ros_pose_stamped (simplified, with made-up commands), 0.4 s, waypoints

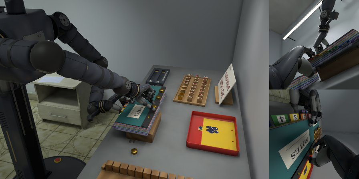R 616 88 886, 67 21 -71, -30 95 0, 22, tips 15 21 124, 15 73 126, 6 43 74, -10 40 66, -21 39 59. L 501 117 848, 98 3 -19, -19 0 -98, 35, tips 15 -23 124, 23 -73 125, 6 -73 124, -11 -43 56, -22 -42 51. Base. Camera 854 -807 1433, -30 84 -45, 94 33 -2
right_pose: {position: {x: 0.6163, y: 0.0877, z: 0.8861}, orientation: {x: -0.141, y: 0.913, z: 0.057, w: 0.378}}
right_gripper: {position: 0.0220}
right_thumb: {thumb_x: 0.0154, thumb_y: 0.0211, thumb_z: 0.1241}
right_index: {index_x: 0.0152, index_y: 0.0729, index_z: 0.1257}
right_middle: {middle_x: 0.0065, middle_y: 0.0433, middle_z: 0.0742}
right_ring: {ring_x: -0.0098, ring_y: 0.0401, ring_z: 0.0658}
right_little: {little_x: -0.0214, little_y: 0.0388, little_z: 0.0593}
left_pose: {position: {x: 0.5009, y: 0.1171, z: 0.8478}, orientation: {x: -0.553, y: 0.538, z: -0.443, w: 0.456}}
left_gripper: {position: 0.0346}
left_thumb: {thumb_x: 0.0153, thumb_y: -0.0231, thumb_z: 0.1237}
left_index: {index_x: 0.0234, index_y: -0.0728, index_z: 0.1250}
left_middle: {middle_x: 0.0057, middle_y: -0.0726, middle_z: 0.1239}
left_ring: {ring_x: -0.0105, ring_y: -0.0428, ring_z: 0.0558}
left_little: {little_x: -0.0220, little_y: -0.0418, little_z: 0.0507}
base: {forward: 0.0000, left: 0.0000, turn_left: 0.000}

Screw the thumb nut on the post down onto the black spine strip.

right_pose: {position: {x: 0.6162, y: 0.0865, z: 0.8857}, orientation: {x: -0.141, y: 0.913, z: 0.057, w: 0.378}}
right_gripper: {position: 0.0000}
right_thumb: {thumb_x: 0.0169, thumb_y: 0.0460, thumb_z: 0.1176}
right_index: {index_x: 0.0185, index_y: 0.0466, index_z: 0.1181}
right_middle: {middle_x: 0.0065, middle_y: 0.0433, middle_z: 0.0722}
right_ring: {ring_x: -0.0098, ring_y: 0.0400, ring_z: 0.0638}
right_little: {little_x: -0.0213, little_y: 0.0393, little_z: 0.0584}
left_pose: {position: {x: 0.5022, y: 0.1168, z: 0.8477}, orientation: {x: -0.556, y: 0.540, z: -0.441, w: 0.452}}
left_gripper: {position: 0.0196}
left_thumb: {thumb_x: 0.0218, thumb_y: -0.0731, thumb_z: 0.0972}
left_index: {index_x: 0.0209, index_y: -0.0469, index_z: 0.1170}
left_middle: {middle_x: 0.0056, middle_y: -0.0504, middle_z: 0.1157}
left_ring: {ring_x: -0.0107, ring_y: -0.0429, ring_z: 0.0557}
left_little: {little_x: -0.0213, little_y: -0.0409, little_z: 0.0512}
base: {forward: -0.0001, left: 0.0000, turn_left: 0.000}
